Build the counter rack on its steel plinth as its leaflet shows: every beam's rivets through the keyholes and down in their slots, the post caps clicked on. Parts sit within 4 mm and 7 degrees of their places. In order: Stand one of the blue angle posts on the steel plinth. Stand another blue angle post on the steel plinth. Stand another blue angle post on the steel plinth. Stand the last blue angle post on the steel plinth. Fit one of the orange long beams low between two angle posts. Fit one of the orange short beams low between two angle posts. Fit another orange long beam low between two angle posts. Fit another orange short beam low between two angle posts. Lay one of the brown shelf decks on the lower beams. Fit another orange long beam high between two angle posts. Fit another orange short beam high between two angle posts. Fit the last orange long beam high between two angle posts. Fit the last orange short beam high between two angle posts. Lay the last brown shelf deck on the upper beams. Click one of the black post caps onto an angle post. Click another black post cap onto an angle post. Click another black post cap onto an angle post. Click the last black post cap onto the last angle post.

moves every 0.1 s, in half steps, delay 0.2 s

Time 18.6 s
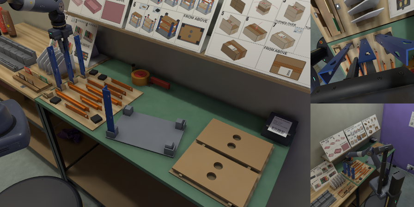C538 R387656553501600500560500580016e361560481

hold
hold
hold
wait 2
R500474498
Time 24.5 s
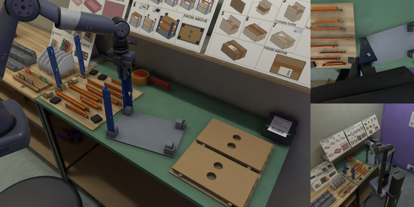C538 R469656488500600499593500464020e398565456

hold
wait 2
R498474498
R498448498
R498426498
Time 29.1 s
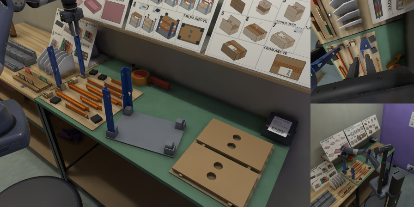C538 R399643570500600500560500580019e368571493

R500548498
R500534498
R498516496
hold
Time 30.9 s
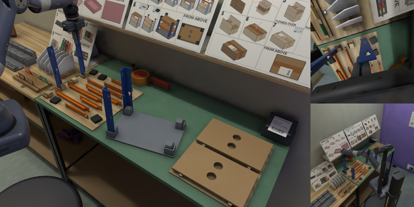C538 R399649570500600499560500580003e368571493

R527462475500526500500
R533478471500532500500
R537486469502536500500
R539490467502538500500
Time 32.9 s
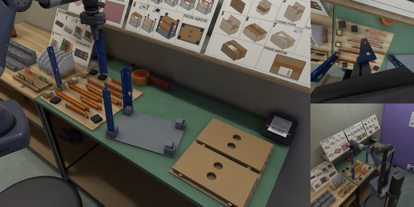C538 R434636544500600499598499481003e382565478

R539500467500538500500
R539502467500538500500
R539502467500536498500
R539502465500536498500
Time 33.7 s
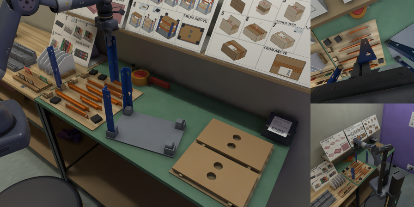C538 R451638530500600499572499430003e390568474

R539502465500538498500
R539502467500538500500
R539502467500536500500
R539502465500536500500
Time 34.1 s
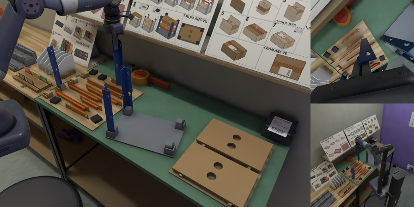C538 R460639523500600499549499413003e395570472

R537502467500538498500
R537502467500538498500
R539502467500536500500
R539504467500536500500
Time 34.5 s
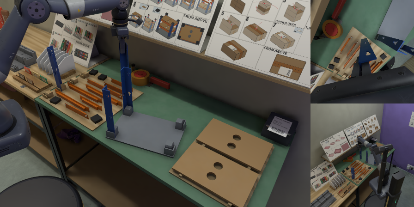C538 R469640517500600499522499402003e400573470

R539504467500538500500
R539502467500538498500
R539502467500538498500
R535502469500534500500
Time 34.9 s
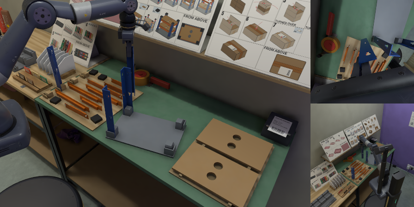C538 R478641510499600499494499400003e406577468

R531502473500530500500
R523500479500524498500
R514500486500516498500
R506498492
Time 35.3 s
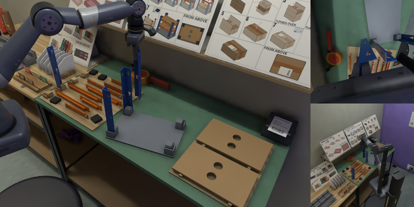C538 R486642504499600499469499405003e411582466

hold
R498496498500500500500
hold
hold
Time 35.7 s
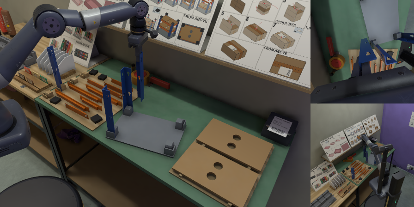C538 R487642503500600499464499407003e411582466

B502494500
B507483500
B512470500
B516459500
B519451500
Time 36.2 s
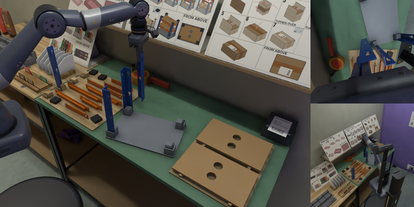C538 R491642500500600499464499407003e417583461

B522445500
B522444499
B523442500
B522444500
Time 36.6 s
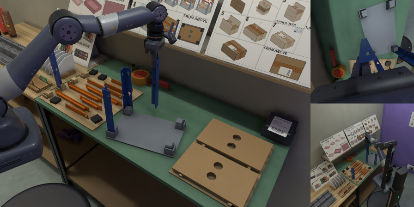C538 R510642486500600499464499407003e437583447

B519451500
B516459499
B512469500
B508479500
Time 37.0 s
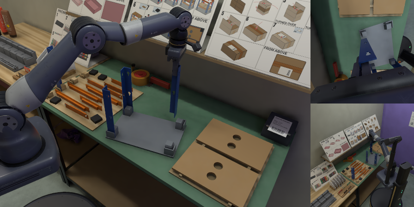C538 R531642470499600499464499407003e456582432

hold
hold
hold
hold
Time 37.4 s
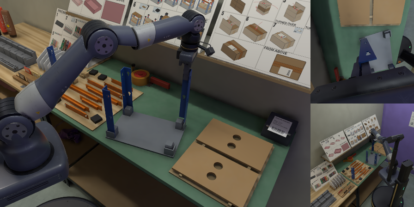C538 R537642465499600499464499407003e461582429

hold
R498512502
R496526504502500500500
R496532502
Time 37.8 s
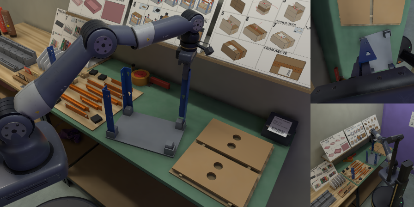C538 R537642466500600499464499407003e461583429

R498528498
R498532498
R500536498
R500536498
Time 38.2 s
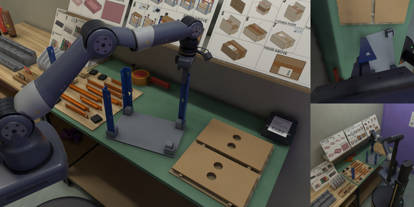C538 R536649467499600500464500407003e461583429

R500528498
R500516498
hold
hold
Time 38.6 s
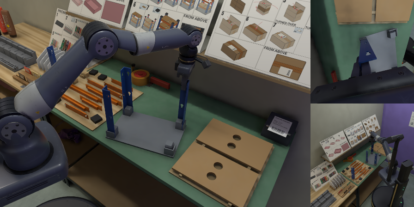C538 R536656467499600500464500407003e461584430

R500504498500500500517
hold
hold
R498496498500500498500
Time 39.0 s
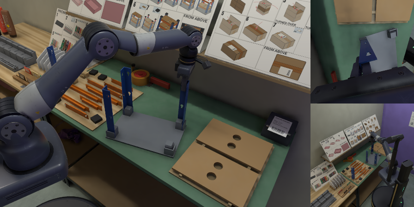C538 R536657467499600500464499407014e462585430

hold
R498498500
hold
hold
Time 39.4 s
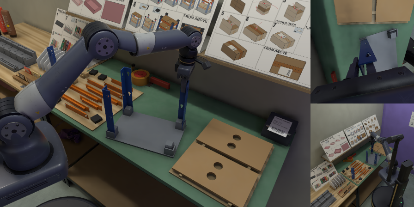C538 R536657467499600500464500407020e461584430

hold
hold
R498498498
R496498500
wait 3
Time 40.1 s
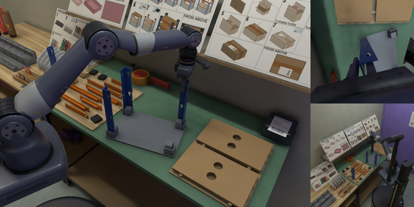C538 R536657467499600500464500407020e461584430

R498474498
R498448498
R496422498
R490412502
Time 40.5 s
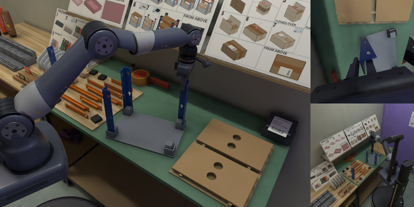C538 R536651467500600500464500407020e461583429

R472424509500502500500
R453448518
R429474528500504500500
R409492537
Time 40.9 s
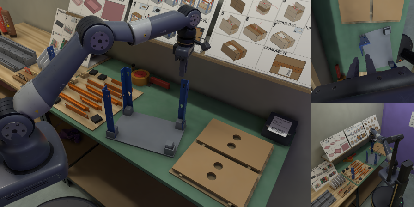C538 R531636469500600500463500407020e456577429

R401500541500504500500
R401502541500506500500
R399502540500506502500
R399502540500504502500
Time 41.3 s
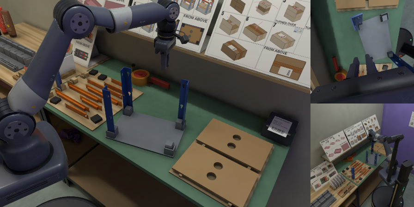C538 R510635478500600500460500409020e441565430

R399502540500504500500
R401502541500504500500
R399502540500504502500
R399502540502506502500
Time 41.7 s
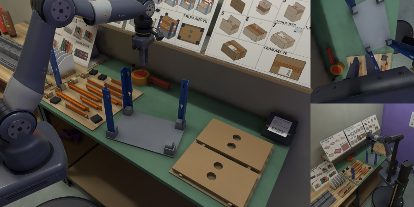C538 R488636488500600499457499410020e429558430

R401502539502506500500
R401502541500504500500
R399502540500504500500
R401502541500506502500
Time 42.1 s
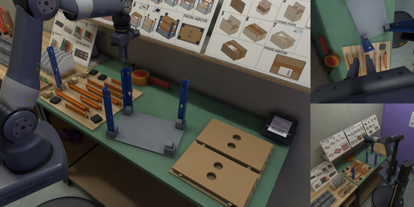C538 R466637497500600499453500412020e419554431

R401502539
R401502541500504500500
R401502541502506500500
R401502539
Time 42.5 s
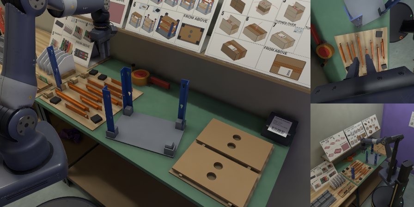C538 R444638507500600499450499413020e410553433

R401502539500504502500
R401502541500506502500
R401502541
R401502539502504500500
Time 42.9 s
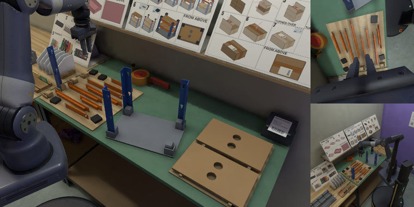C538 R422639516500600499446499416020e403554438

R401504539500506500500
R401502541500506502500
R398502542502504502500
R403502539502504500500
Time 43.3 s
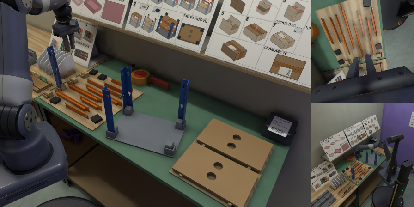C538 R400639526500600499443499418020e396558444

R409502535500504500500
R417502533500504502500
R439502524
R461500515502502500500
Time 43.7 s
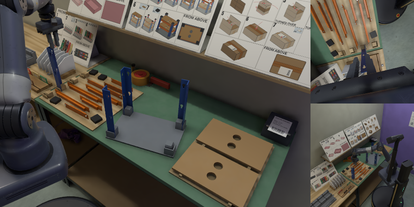C538 R380640534500600499441499419020e388563452

R482500505
hold
hold
hold
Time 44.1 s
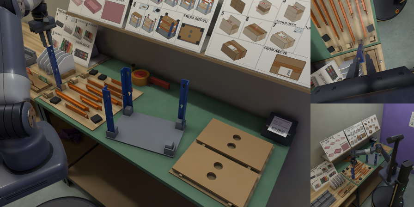C538 R374641536500600500440500420020e385565454

hold
hold
R502498498
R504498498
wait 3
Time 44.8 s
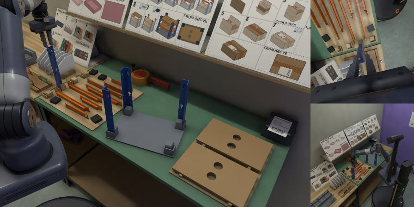C538 R375641537500600500440500420020e386565454

R500520496
R498542496
R498554498
R500558500
R500548500
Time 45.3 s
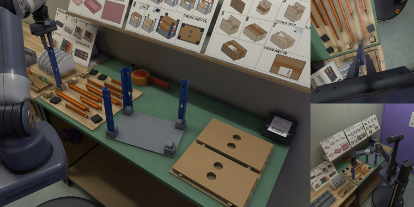C538 R374647536500600500440500420020e385566455

R500534498
R500516496
hold
hold
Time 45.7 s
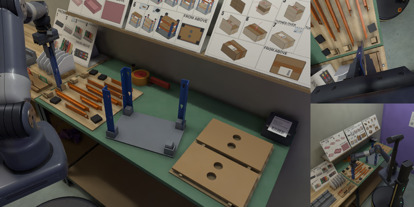C538 R374656536500600500440500420020e385568457

R502498498500500500480
hold
hold
hold
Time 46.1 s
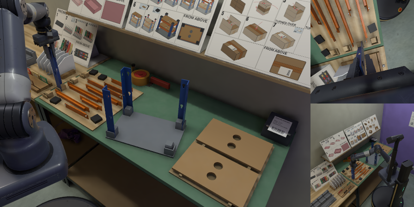C538 R374656536500600500440500420010e385568457

hold
hold
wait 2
R500474498
R500448498
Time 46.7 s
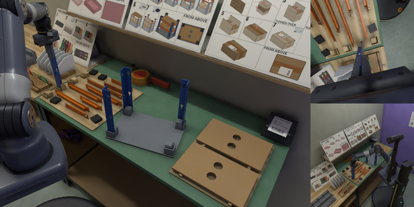C538 R374656536500600500440500420003e385568457

R500428498
R500420498500498502500
R500434496500496500500
R506458494500494500500
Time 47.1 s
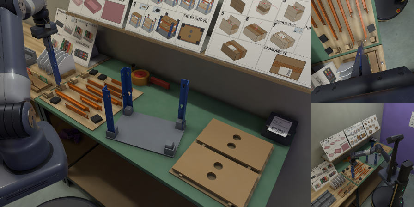C538 R374643536499600500441499420003e386565454

R521476485500488500500
R541484469500480500500
R562490454500470500500
R576492443500464500500
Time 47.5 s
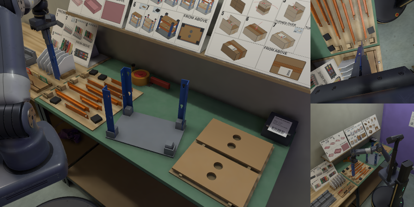C538 R379637533500600499448499414003e388562450

R586494437500464500500
R590496435500464500500
R588498435500462500500
R586498435500462498500
